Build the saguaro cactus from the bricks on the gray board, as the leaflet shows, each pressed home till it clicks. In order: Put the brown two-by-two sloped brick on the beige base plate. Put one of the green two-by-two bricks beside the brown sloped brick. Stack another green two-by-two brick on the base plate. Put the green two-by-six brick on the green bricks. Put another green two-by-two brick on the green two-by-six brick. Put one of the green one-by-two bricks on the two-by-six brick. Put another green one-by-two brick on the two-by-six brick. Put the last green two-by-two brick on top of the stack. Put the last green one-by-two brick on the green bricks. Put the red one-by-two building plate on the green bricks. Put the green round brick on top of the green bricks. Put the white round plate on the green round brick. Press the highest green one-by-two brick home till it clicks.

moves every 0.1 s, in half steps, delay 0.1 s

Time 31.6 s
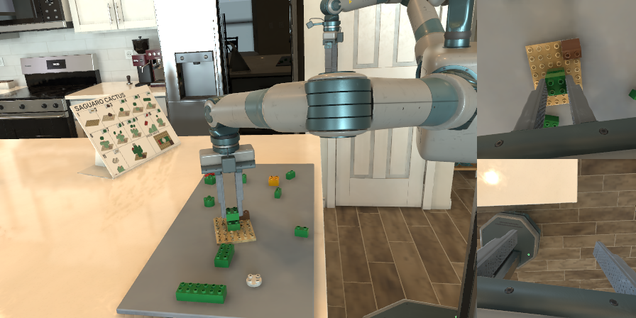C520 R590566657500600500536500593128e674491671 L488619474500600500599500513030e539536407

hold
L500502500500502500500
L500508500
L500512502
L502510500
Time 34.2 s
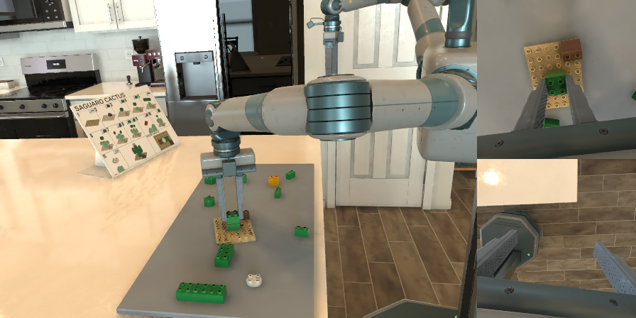C520 R590566657500600500536500593128e674491671 L488622474500600500599500512030e538538407

hold
L502504500e498496502
L502498500e500496500
Le500492502
L502498500500500500519
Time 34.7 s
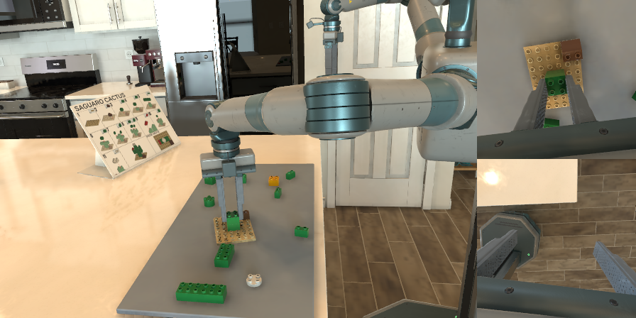C520 R590567657500600500536500593128e674491671 L488622474500600500599500512030e538537407

hold
hold
hold
L504494499
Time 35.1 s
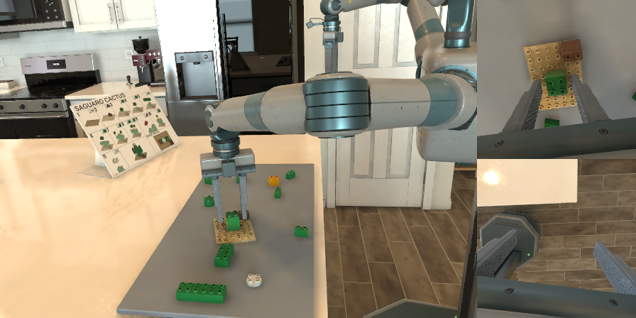C520 R590566657500600500536500593128e674491671 L488622474500600500599500512049e538536407

L502478498
L501460490
L493448463
L485446427500498500500
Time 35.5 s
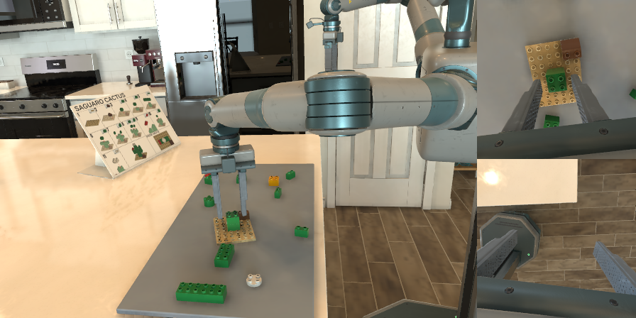C520 R590567657500600500536500593128e674491671 L488617472500600500599500512049e539535406

L476460392500488500500
L473476370500472500500
L470494361500448500500e546516450
L468504359500424500500
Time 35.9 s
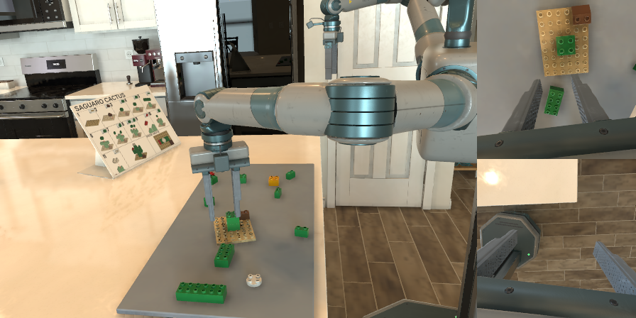C520 R590566657500600500536500593128e674491671 L483612453500600501597500525049e547538397

L468514359498408500500
L470518361498402500500
L470522365498400500500
L471524373498400500500
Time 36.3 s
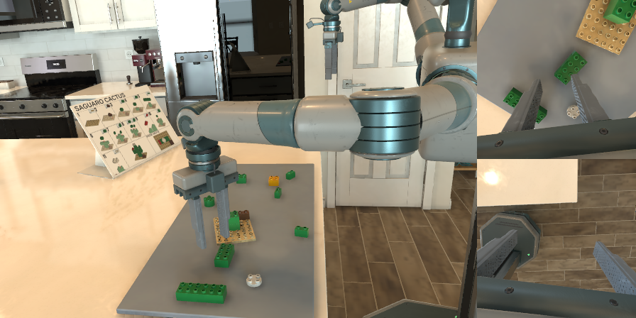C520 R590566657500600500536500593128e674491671 L478615431501600501570499571049e553542391

L476524388498404500500
L482524410498414500500e503508496
L488520435498434502500
L493514459498456502500
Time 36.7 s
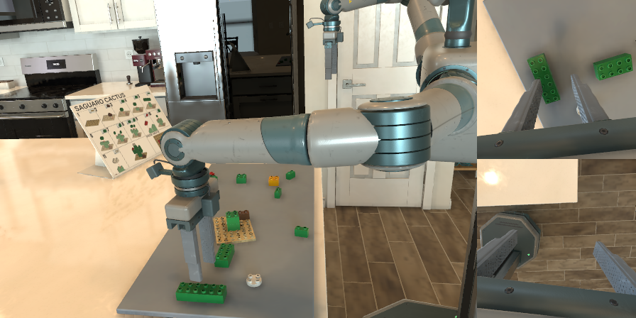C520 R590566657500600500536500593128e674491671 L474619414501600501527499596049e555544389

L497508478498476502500
hold
hold
hold
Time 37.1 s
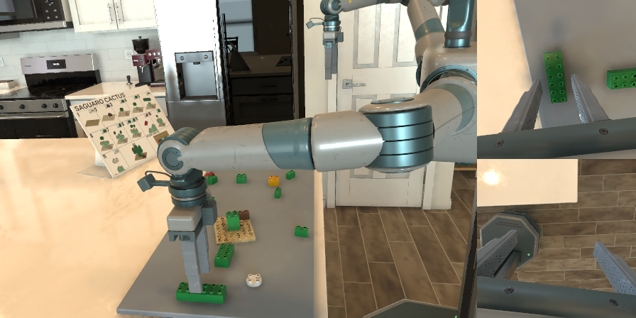C520 R590566657500600500536500593128e674491671 L473621411500600500517500599049e555544389

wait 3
L502496502
hold
hold
L502510502500502500500
L502524502498504500500e489514506
L502534500
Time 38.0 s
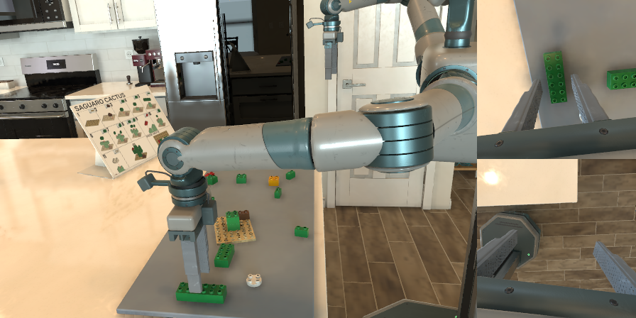C520 R590566657500600500536500593128e674491671 L473621412500600500517500598049e555545389

L502534500
L502526500500502500500
L502516502
L502508502
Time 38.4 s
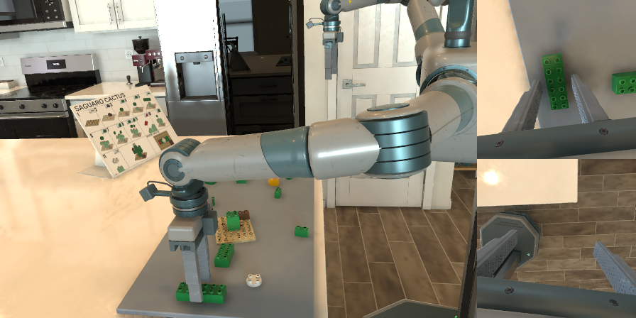C520 R590566657500600500536500593128e674491671 L473627412500600500519500598049e554547389

L502502502500500500460
L502500500500500500460
L502498500500500500460
L502498500500500500490
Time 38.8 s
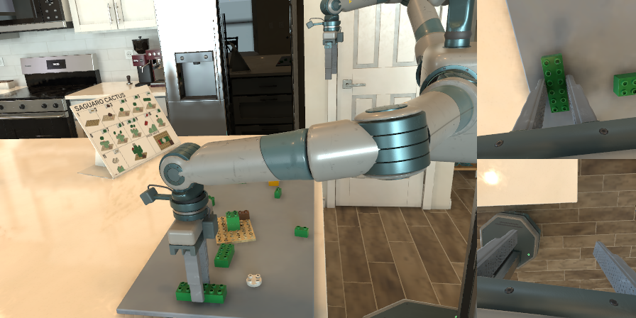C520 R590566657500600500536500593128e674491671 L473628412500600500519500598030e554547389

L502494502500500500490
L505482507500500500490
L507466519
L514454549
